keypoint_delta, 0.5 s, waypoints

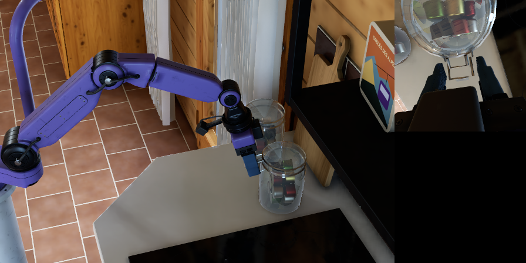R 127 1042 1203, 28 96 3, 9 0 -100, 50. Camera 1173, 0 62 79, 100 0 0

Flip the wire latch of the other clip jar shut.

R446538495608433509607433509
